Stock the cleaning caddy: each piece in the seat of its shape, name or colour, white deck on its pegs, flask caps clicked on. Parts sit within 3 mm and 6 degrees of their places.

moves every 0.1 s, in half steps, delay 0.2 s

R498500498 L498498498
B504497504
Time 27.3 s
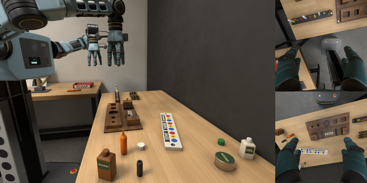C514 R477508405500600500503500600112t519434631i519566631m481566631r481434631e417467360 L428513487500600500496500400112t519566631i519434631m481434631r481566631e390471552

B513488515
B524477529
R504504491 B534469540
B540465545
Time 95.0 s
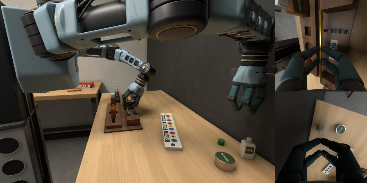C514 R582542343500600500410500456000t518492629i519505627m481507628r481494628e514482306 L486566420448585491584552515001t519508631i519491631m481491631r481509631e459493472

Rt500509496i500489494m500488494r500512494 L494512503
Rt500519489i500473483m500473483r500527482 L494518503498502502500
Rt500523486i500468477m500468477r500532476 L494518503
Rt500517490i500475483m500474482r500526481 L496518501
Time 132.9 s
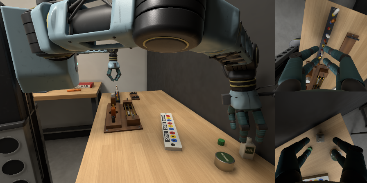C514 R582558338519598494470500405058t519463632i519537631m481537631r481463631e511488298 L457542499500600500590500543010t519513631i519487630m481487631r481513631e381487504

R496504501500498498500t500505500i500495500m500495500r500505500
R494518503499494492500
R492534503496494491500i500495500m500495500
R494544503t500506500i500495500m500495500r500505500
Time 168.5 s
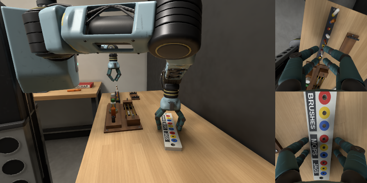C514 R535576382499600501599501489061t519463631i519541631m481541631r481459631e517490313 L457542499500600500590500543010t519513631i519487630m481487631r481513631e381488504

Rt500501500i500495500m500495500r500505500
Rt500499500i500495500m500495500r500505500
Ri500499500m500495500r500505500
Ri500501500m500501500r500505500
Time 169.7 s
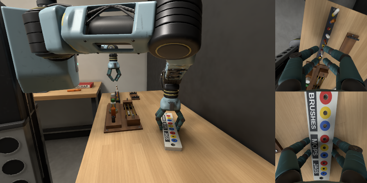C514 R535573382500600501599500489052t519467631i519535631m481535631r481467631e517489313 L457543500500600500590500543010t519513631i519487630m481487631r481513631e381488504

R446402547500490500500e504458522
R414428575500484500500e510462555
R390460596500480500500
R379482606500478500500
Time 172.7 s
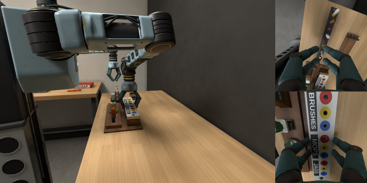C514 R490565421499600500598501518052t519467631i519535631m481535631r481466631e516486353 L457542499500600500590500543012t519514631i519486630m481486631r481514631e381487504

R500498498t500496500i500504500m500504500r500496500 L523520427500520500500
R500486498t500489500i500509500m500509500r500489500 L529534405500526500500
R505470493500506500500t500476500i500523500m500523500r500476500 L533542392500528500500
R524460475500528500500t500477501i500524500m500525500r500474500 L533546392500528498500
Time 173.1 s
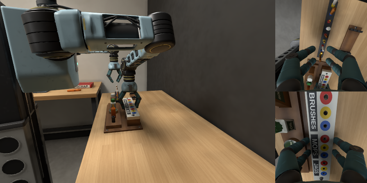C514 R490565421499600500598501518061t519462631i519539631m481539631r481462631e516486353 L461545489499600500594501534027t519522631i519478630m481478631r481521631e387486505

R549456454498556500500t500483500m500519500 L529546403500524498500
R573460436496582503500t500492499m500509499r500490499 L519542429498518498500
R586462425494596503500t500497500 L512534455498512498500e542494498
R591466420492604503500i500501500 L504522477e522496498
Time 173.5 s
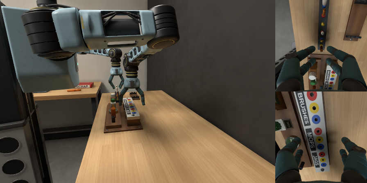C514 R497559416499600500600501492108t519438631i519562631m481563631r481438631e518482345 L466553473499600501598500520028t519522631i519478630m481478631r481522631e399484506

R593466418492604503500
R593466418492606503500e497480417 L499502496
R593466418492606503500 L500498498500500500500
R595468417494606503500
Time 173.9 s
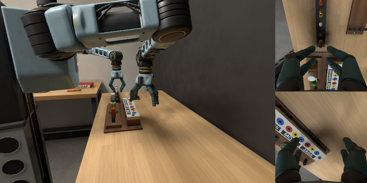C514 R512553403496600498577502436110t519437631i519563631m481563631r481437631e519480329 L467556470500600500599500517028t519522631i519478630m481478631r481522631e401483506

R595468417495604505500
R595468417497604505500
R593466418497604507500
R593466418499604506500
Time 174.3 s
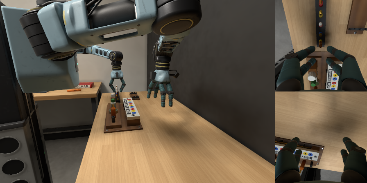C514 R529547389492600500525502403110t519437631i519563631m481563631r481437631e517478316 L467556470500600500599500517028t519522631i519478630m481478631r481522631e402483506

R593468418499604506500e483494452
R587472423499598504500
R579478431499590504500
R559492446499568504500
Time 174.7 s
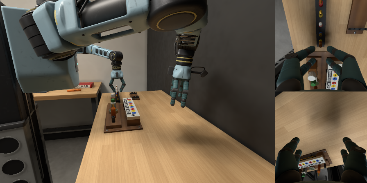C514 R545542376489599506465501406110t519437631i519563631m481563631r481437631e514478306 L467556470500600500599500517028t519522631i519478630m481478631r481522631e402483506

R540504464498546502500
R521508480498524500500
hold
hold
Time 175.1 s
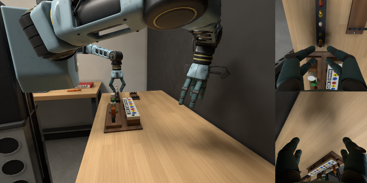C514 R553542369489599509436500423110t519437631i519563631m481563631r481437631e513478303 L467556470500600500599500517028t519522631i519478630m481478631r481522631e402483506

hold
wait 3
L494498501
R496498501 L492498501
hold
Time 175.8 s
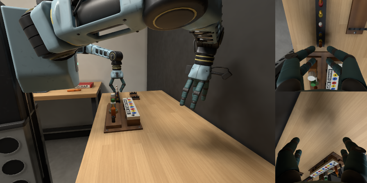C514 R554542368490599508436500423110t519437631i519563631m481563631r481437631e512478303 L467556470500600500599500517028t519522631i519478630m481478631r481522631e402483506

hold
hold
hold
L497510496t500496500i500504500m500504500r500495500
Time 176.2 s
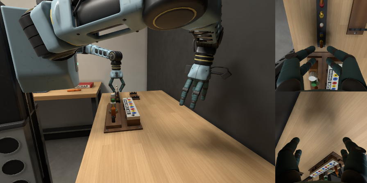C514 R553542368490599508436500423110t519437631i519563631m481563631r481437631e512478303 L466556471500600500599500517028t519522631i519478630m481478631r481522631e401483506

L497522496
L499532496t500496500m500504500
L500534498t500496500i500503500m500504500r500495500
L500528498t500496500i500503500m500504500r500496500
L498518500t500496500i500503500m500504500r500496500
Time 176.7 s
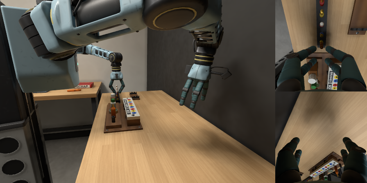C514 R553542368490599508436500423110t519437631i519563631m481563631r481437631e512478303 L466560470500600500599500517019t519517631i519482630m481482631r481517631e402484506

Lt500496500i500503500m500504500r500496500
L498502500t500496500i500503500m500504500r500496500
Lt500496500i500503500m500504500r500496500
L498500498t500496500i500499500m500504500r500495500
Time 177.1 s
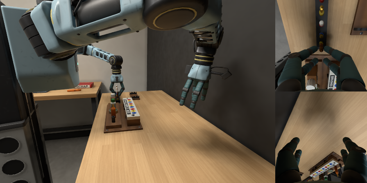C514 R553542368490599508436500423110t519437631i519563631m481563631r481437631e512478303 L466563470500600500599500517011t519512631i519485630m481487631r481512631e403485506

Lt500496500m500504500
Lt500495500m500504500r500495500
Lt500495500m500502500r500496500
Lt500499499i500503499m500503499r500497499
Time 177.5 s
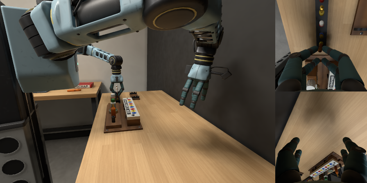C514 R553542368490599508436500423110t519437631i519563631m481563631r481437631e512478303 L466563470500600500599500517008t519508631i519484631m481490631r481508631e403485506

L498496500t500497497i500510497m500507496r500493496
L498492500t500494496i500515495m500512494r500489494
L498482500i500513496
L498470498
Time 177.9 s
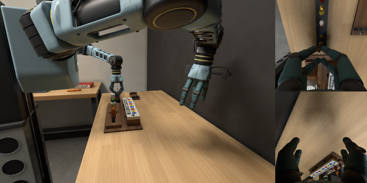C514 R553542368490599508436500423110t519437631i519563631m481563631r481437631e512478303 L466563470500600500599500517005t519507630i519485630m481492630r481505630e402485506

L501450496
L506432487
L527424458
L547430424
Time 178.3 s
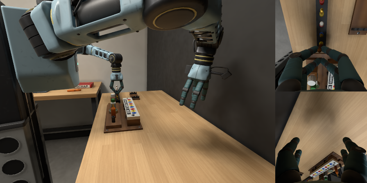C514 R553542369490599508436500423110t519437631i519563631m481563631r481437631e512478303 L467557470500600500599500517004t519507630i519486630m481493630r481505630e401483506

L570450394e629454470
L581474375e645460457
L582494371e650472440
L575504378e632486435
